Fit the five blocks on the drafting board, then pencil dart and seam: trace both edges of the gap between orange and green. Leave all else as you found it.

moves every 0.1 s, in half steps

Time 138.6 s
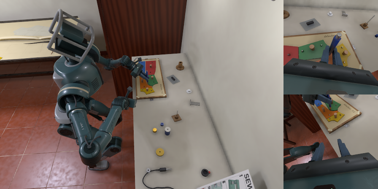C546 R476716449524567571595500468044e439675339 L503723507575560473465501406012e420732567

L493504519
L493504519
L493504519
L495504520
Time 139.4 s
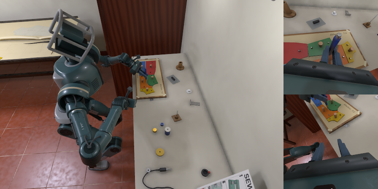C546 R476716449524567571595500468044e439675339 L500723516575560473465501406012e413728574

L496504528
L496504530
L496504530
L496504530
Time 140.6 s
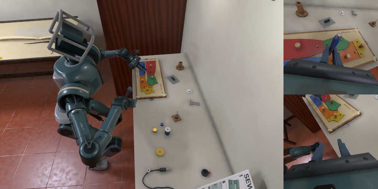C546 R476716449524567571595500468044e439675339 L498722532575560472465500406012e399719585

L497506511
L498506507
hold
hold
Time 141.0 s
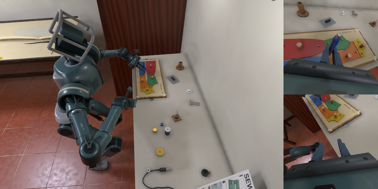C546 R476716448524567571595500468044e439675339 L498722533575560472465500406012e398718586

L499490502
L501476502
L509460502
L521456507
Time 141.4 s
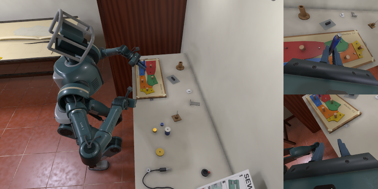C546 R476716449524567571595500468044e439675339 L498718533574561473465501406012e401716587

L541464513500498500500
L561472516
L577482522500496500500
L588488525
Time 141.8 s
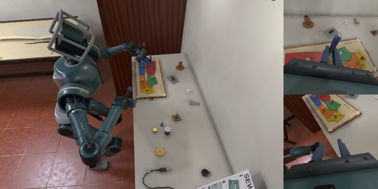C546 R476716449524567571595500468044e439675339 L513711538575561475468500405012e414715586

L593492528500496500500
L595492527499496498500
L595492527501494498500
L595492527
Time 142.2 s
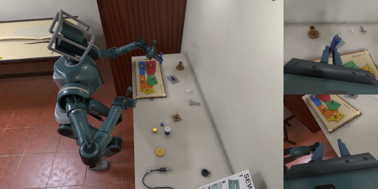C546 R476716449524567570595500468044e439675339 L533709544576561477471501404012e429714580

L593492528500496500500
L586492526500496500500
L572494521
L557496517501496498500
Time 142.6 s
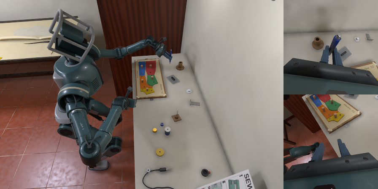C546 R476716449524567571595500468044e439675339 L551707550576561479473501404012e442709574

L532498510
L511500503500498500500
hold
hold
hold
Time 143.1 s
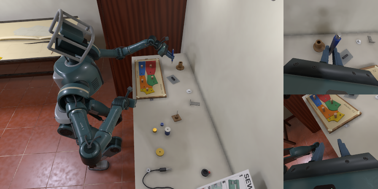C546 R476716449524567571595500468044e439675339 L553707550577561480474501403012e445708572

hold
L501500502
hold
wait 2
L517500510
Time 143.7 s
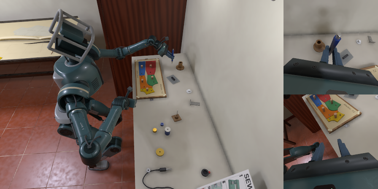C546 R476716449524567571595500468044e439675339 L553707551577561480474501403012e445708572

L536500517500502500500
L554502522
L563502526e547472466
L561504526500500500500e546468464
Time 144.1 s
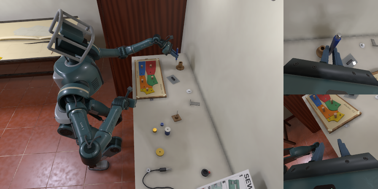C546 R476716449524567571595500468044e439675339 L562707555576561479473500404012e453703567

L552508523e543466469
L536516517500500500500
L521524509
L509528504
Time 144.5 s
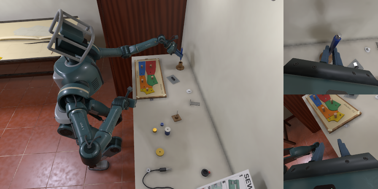C546 R476716449524567571595500468044e439675339 L572711560576561478473500404012e459698562

L503532503
L500536500
L500536500
L500534500
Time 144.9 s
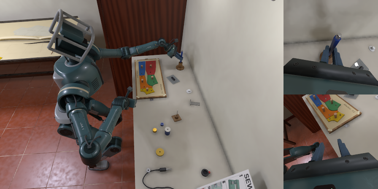C546 R476716449524567571595500468044e439675339 L573718560576561479473500404012e458701561

L500532500
L499524498
L499514498
L500506500
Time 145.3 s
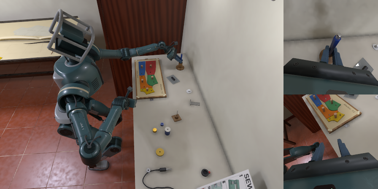C546 R476716449524567571595500468044e439675339 L573723560576561479473500404012e458703561

hold
hold
L500504500501500502514
hold
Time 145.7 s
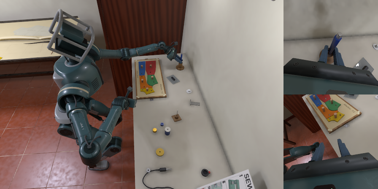C546 R476716449524567571595500468044e439675339 L573723560576561479473500404023e458703561

hold
hold
L492498502500500500534
L481496505
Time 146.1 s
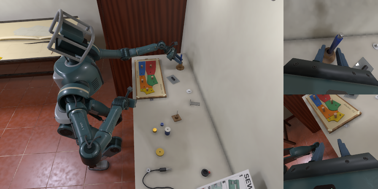C546 R476716449524567571595500468044e439675339 L572723560576562479473500404035e457703561

L468490511
L457482516
L447474517
L441466519
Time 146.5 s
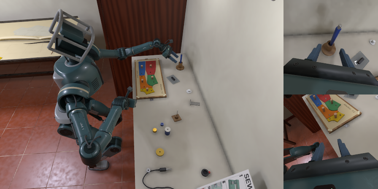C546 R476716449524567571595500468044e439675339 L563720563576562479473500404060e449707569

L443462518e458512537
L450464516
R500500500 L466474512
L485486506
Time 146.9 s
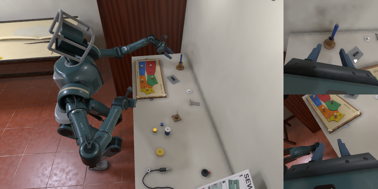C546 R476716449524567571595500468044e439676339 L553712566576562479473500404060e442708575

hold
L500500500
hold
hold
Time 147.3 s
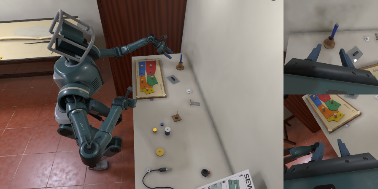C546 R476716449524567571595500468044e439676339 L552712566576562479473500404060e441708576

hold
hold
hold
hold
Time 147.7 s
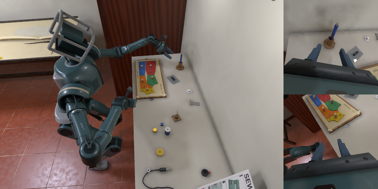C546 R476716449524567571595500468044e439676339 L552712566576562479473500404060e441708576

done
